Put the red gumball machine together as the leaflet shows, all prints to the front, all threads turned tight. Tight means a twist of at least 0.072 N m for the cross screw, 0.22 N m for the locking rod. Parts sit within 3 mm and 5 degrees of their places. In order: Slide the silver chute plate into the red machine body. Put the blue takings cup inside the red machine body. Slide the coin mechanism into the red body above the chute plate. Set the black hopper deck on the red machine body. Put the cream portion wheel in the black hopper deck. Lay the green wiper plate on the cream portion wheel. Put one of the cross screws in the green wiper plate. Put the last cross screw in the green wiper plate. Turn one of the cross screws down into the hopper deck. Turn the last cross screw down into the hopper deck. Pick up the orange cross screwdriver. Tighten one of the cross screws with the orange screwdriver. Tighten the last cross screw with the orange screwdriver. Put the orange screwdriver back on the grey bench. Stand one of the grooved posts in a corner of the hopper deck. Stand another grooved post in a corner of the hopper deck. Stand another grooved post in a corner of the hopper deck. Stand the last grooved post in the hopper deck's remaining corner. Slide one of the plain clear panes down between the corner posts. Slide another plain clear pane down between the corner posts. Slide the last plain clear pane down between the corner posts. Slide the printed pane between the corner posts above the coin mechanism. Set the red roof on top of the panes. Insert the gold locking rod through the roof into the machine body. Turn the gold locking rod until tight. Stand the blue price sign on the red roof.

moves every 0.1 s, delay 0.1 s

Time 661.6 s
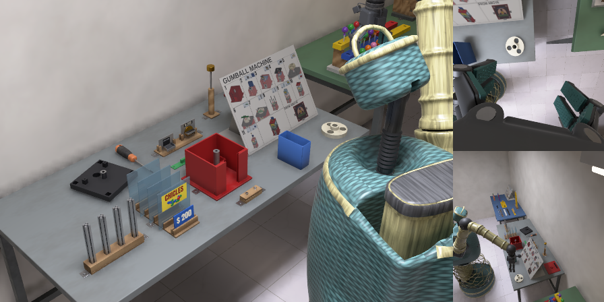C533 R624712736500600501591500542112e630618621

hold
R500498500
R500492500e500493500
R500485499e500485500
R499479499e500480500
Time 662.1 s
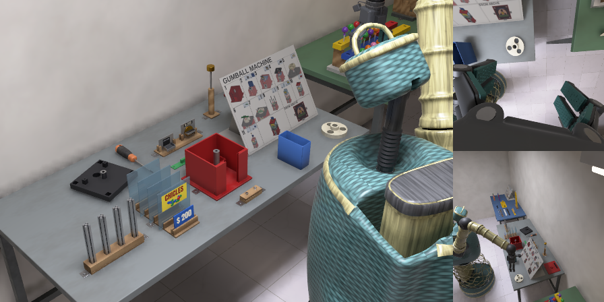C533 R624710736500600500591500541112e630617621

R499475499e500479499
R500475500e500479499
R500479500e500480500
R500481500e500480500
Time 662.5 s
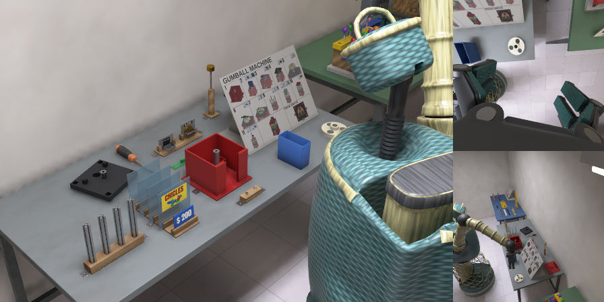C533 R624699736500600500591500541112e630608620

R500479500e500480500
R499479500e500480500
R499480499e500480500
R500481499e500480500
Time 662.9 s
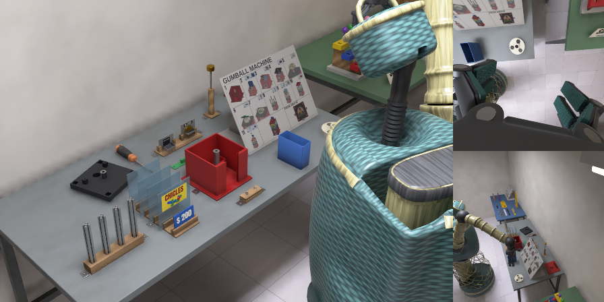C533 R624690736500600500591500541112e630599620

R500481500e500480500
R500480500e500480500
R500482500e500480501
R499488500e499483502
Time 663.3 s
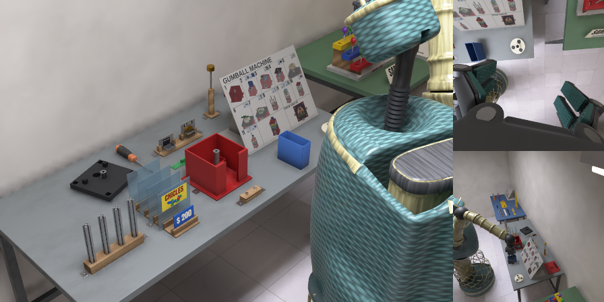C533 R624681736500600501591500541112e630588621

hold
hold
hold
R500498499
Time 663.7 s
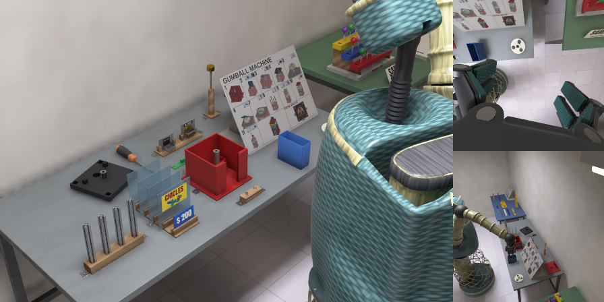C533 R624680736500600500591500541112e630586621

hold
B500500499
B502500492
B506500480
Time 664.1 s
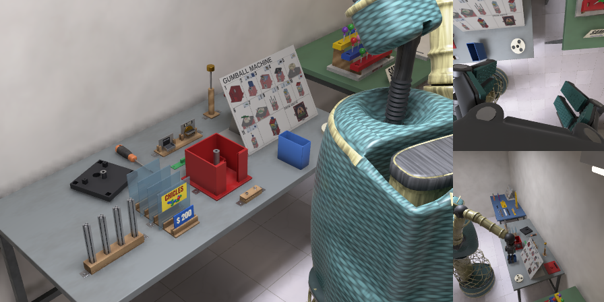C533 R625680736500600501591500541112e630586621

R502500500 B510500468
B514499456
R502500500 B517499445
B520499438
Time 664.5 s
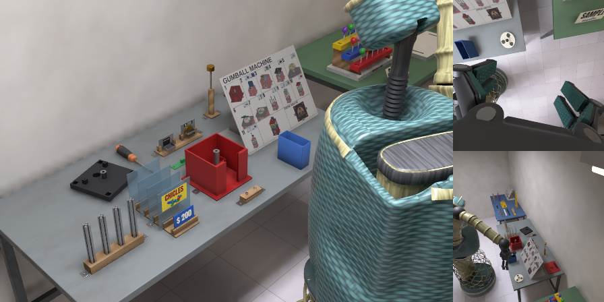C533 R648680736500600500595500530112e638586621

B522499432
R500500500 B522498427
B523498425
R501499498 B523498428
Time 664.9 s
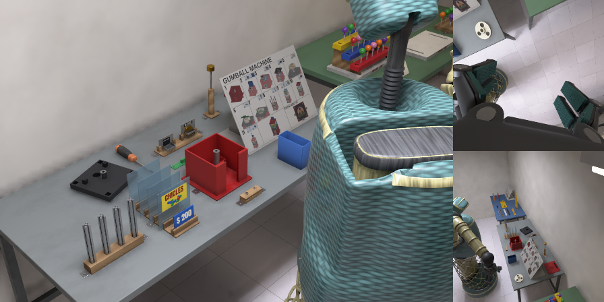C533 R691680728500600500600500509112e656586619

B521499432
B519499438
B517499445
B514499455
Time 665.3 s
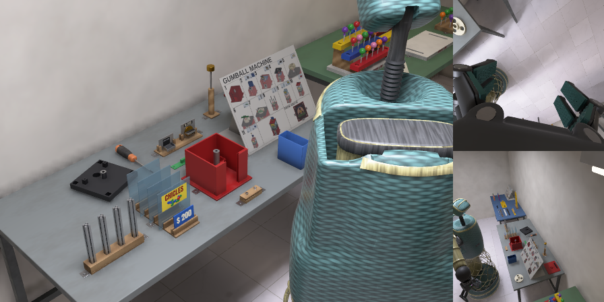C533 R728680713500600500599500489112e673586612

R498499501 B511499467
B507500480
R497499501
R497499501 B500500503
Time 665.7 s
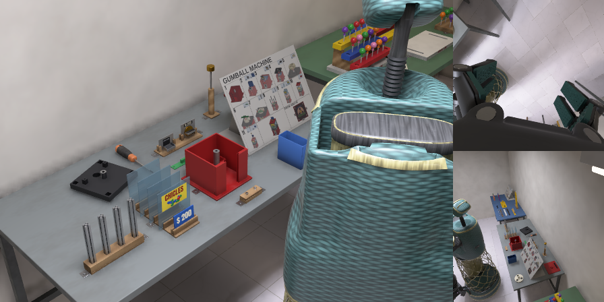C533 R743680705500600501598500481112e681586608

R498499500 B499500513
B498500522
R499500501 B498500530
R498499501 B498500538
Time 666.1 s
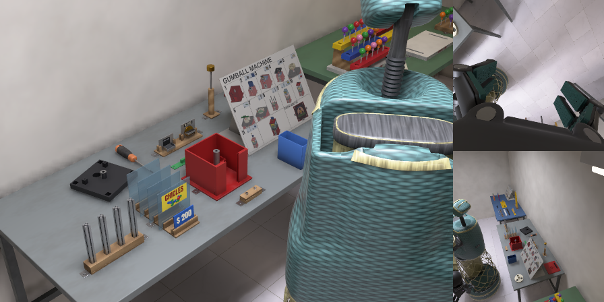C533 R735680712500600501599500485112e678586611

B497500546
B497500553
R498499500 B497500559
B496500565
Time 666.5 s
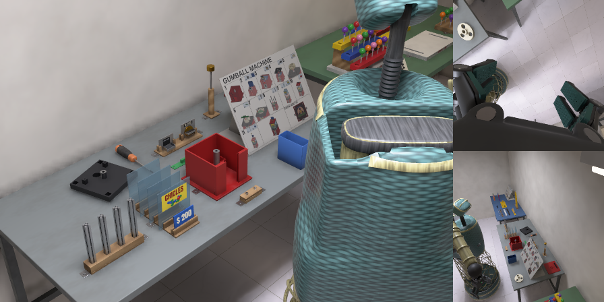C533 R708680730500600500600500500112e668586622

B496500570
R499499500 B496499574
B496499577
B496499578
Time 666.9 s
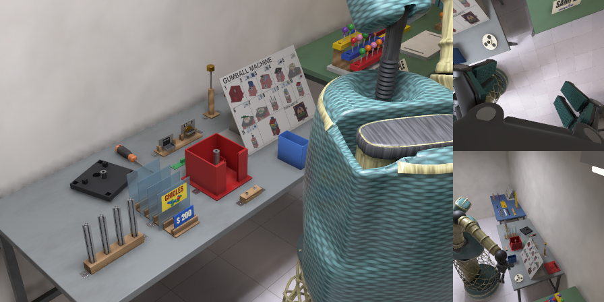C533 R664680750500600500598500522112e650586634

B496499580
R499499499 B496499581
B496499580
B496499578
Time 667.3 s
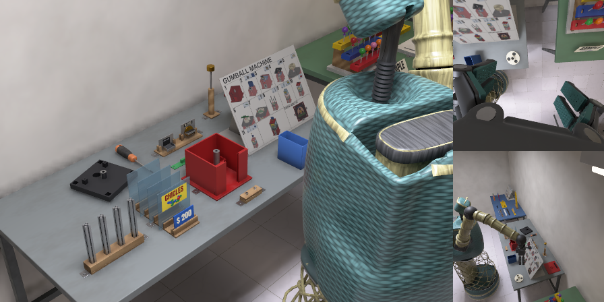C533 R611680759500600500589500545112e626586644

B496499576
B496499573
B496499568
B497499563
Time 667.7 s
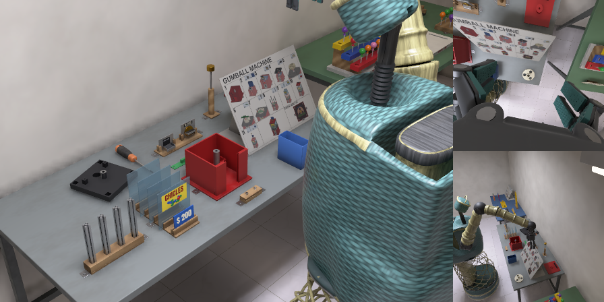C533 R561680756500600500576500565112e601586647

R501500499 B497499558
R501500500 B498499551
B498499544
R501499500 B498499537
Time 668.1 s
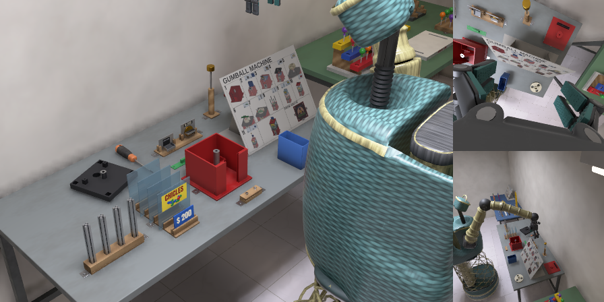C533 R526680746500600500564500577112e582586646

R502500500 B499499528
B500499520
B500499512
R501500500
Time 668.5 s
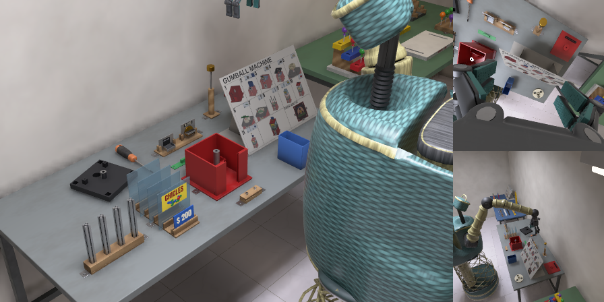C533 R510680740500600500558500581112e573586644

hold
hold
hold
hold
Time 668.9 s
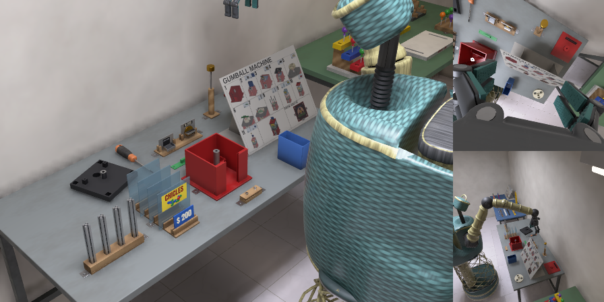C533 R510680740500600500558500582112e573586644

hold
hold
R493507496500496500460 B500500500
R485515492500492500460
R476524487500488500460
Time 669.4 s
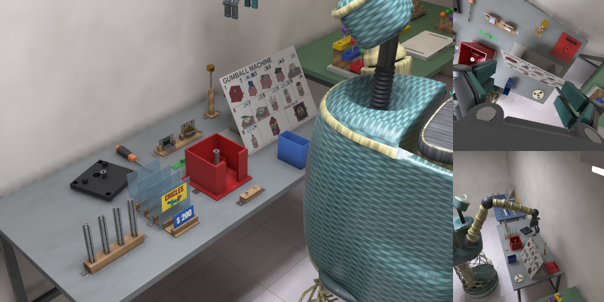C533 R509681739500600500556500583112e572586644

R470530484500485500469
R467534482500483500500
R466535482500483500500
R466535482500483501500
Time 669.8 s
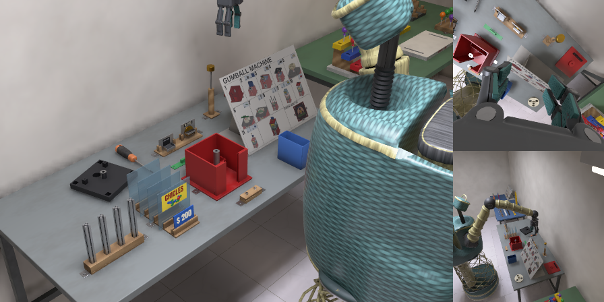C533 R497694733500600500536500593072e567590647

R467535481500482501500
R467535481500482500500
R466535482500483501500
R467536482500482501500
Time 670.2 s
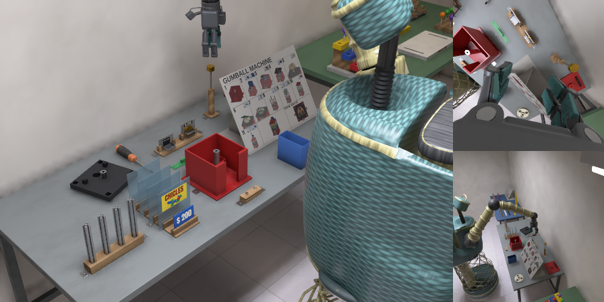C533 R482710725500600500510500600070e558596651

R469537483500482501500
R470539484500482501500
R471541485500482500500
R473542486500483500500
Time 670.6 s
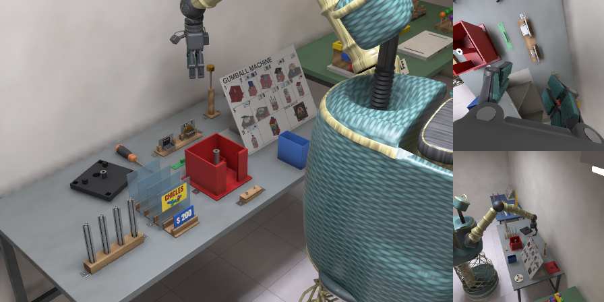C533 R468726717500600500482500598070e549605656

R474543486500483501500
R475543487500482501500e477527509
R475543487500482501500
R474543486500483501500
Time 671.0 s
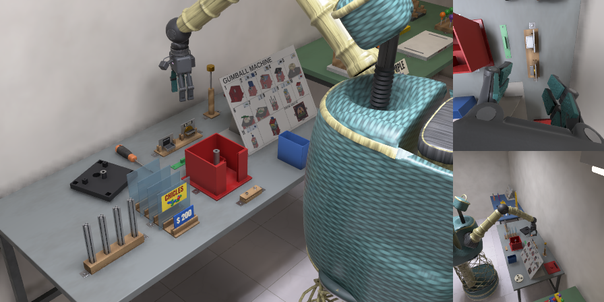C533 R456746711501600500456500590070e538617661

R475542487500483501500
R478539488500484501500
R481535490500486501500
R487526493501491500500
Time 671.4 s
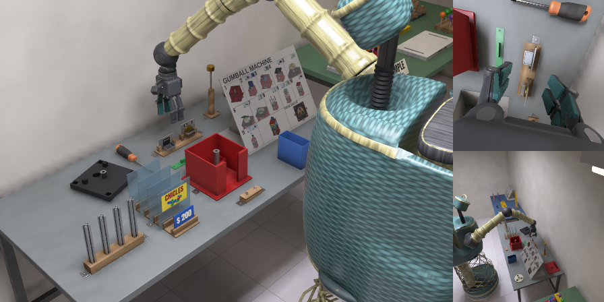C533 R445764706500600499434501576070e529631665

R494517496
R499507499500499501500
hold
hold
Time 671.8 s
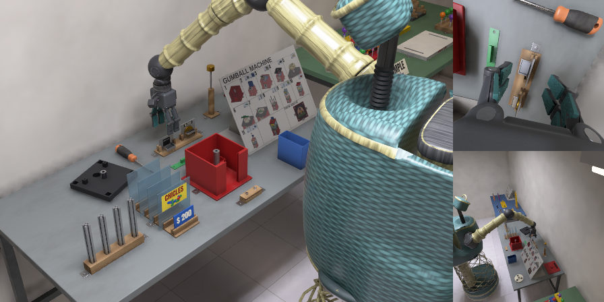C533 R441773703501600500428500570070e524637666

hold
hold
hold
hold
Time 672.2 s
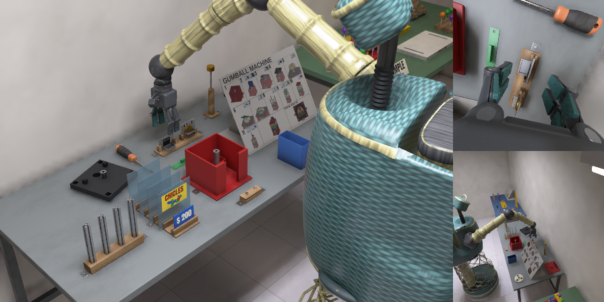C533 R441773704500600500428500569070e525637666

hold
hold
R499508499500500500460
R498517499500501500460
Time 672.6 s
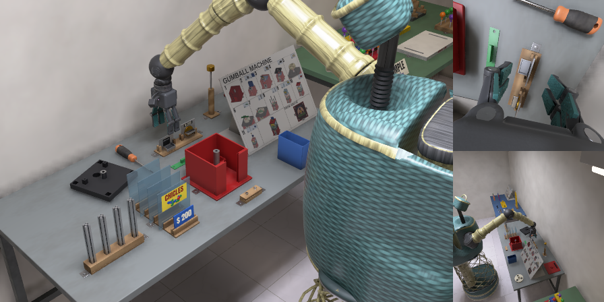C533 R441773704500600500428500570070e525637666

R498523500500501500460
R499523500500500500480
R500519499
R500512499
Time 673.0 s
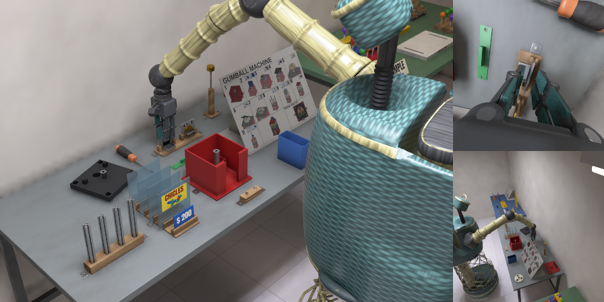C533 R441783704500600499429501570024e522643667

R500506500
hold
hold
R500499499500500500476
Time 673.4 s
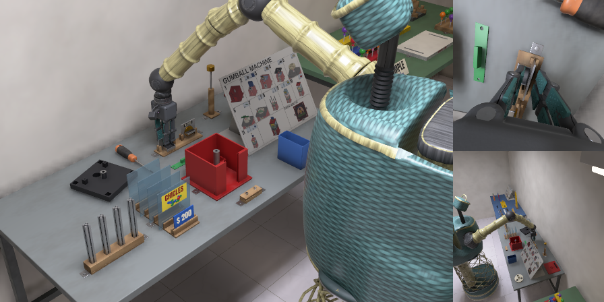C533 R441785704500600500429500570024e521645668

hold
hold
R500500500
hold
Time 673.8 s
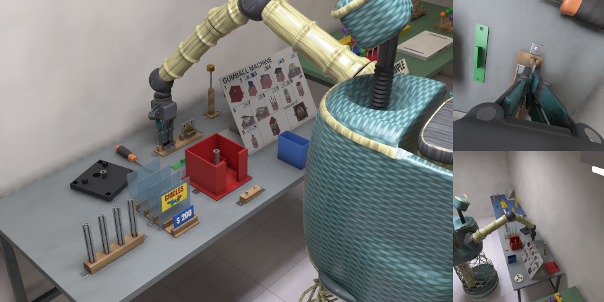C533 R440785704500600500429500570002e521645668

hold
R500488500
R501475499
R502461498
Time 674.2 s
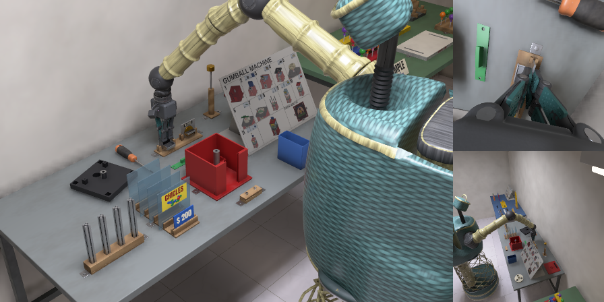C533 R440782704500600500429500570002e521644667

R504454495
R511453488
R521459479
R529466471
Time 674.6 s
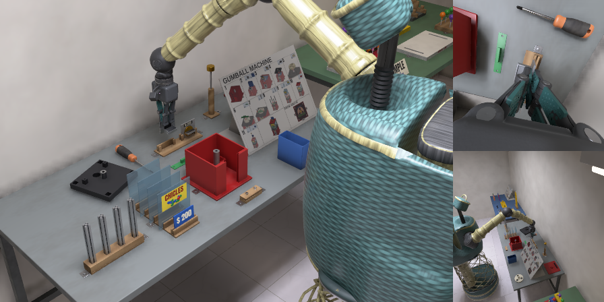C533 R444763700500600500429500570002e528630664

R534474466
R536480463500500499500
R537483463
R538487462e520469477
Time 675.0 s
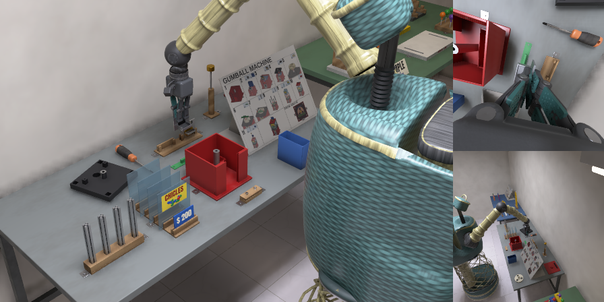C533 R459752685499600501429499570002e538612655

R539492461e518472477
R539496461e517475478
R539497461e517478479
R539497461e517479478
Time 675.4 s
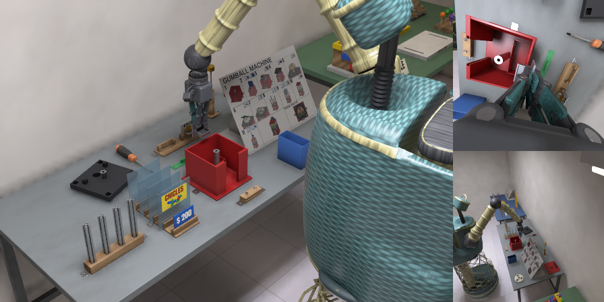C533 R476749668500600501429499570002e547599645

R539497461
R538498462
R536499464
R529502471
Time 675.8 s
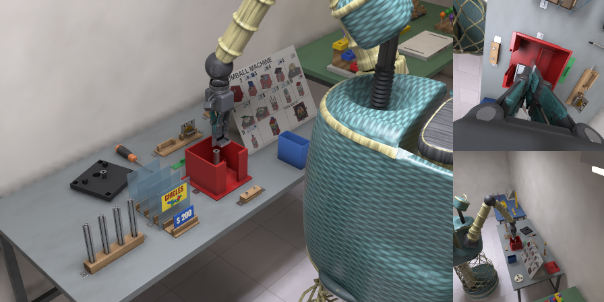C533 R493748651500600501429499570002e555590634

R520507479
R510512489
R503514497
R501509500
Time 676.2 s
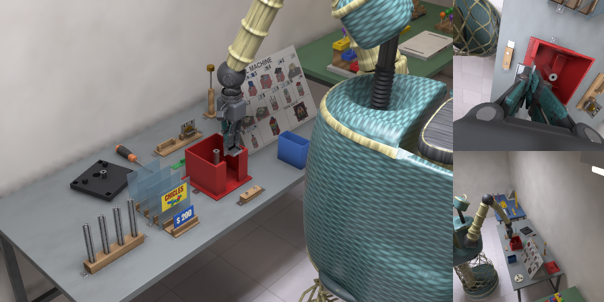C533 R500752644500600500429500570002e556587629

R500503500500499500500
hold
hold
hold
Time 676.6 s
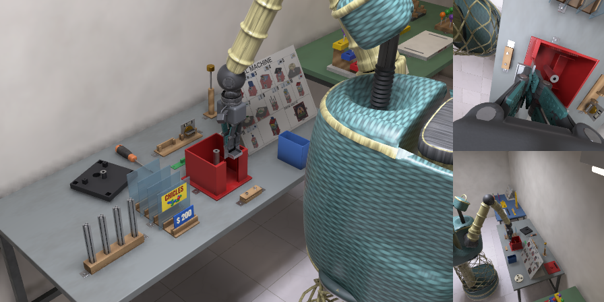C533 R500753644500600500428500569002e554589630

hold
hold
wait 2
R501500499496501503500
R502501499493501507500
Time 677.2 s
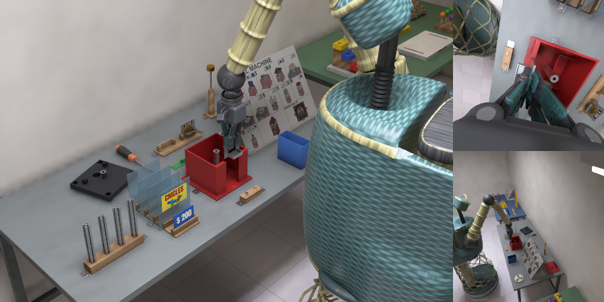C533 R500753644500600499428500569002e554589630

R502502501
R501502501
R498502498500500500500
R498502498
